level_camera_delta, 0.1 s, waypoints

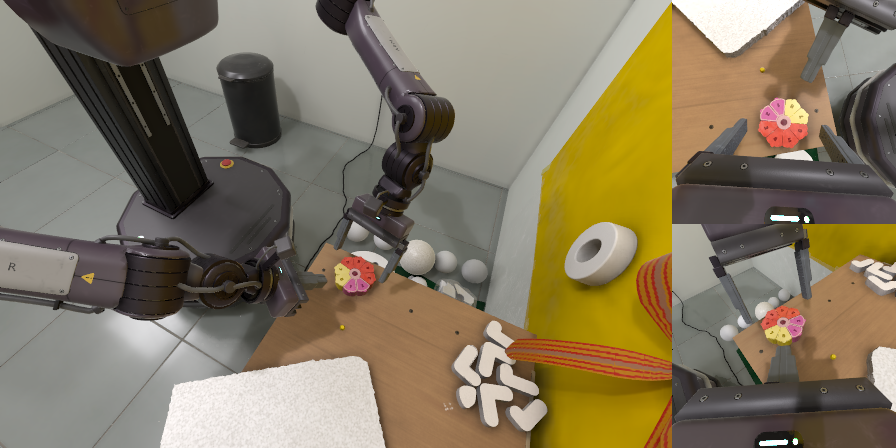R -15 514 275, 68 64 35, 45 1 -89, 0. L 68 510 324, -31 88 -36, -76 0 65, 104. Camera 969, 3 78 63, 100 -3 0

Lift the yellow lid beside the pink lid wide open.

R509524506500501499500 L494525493
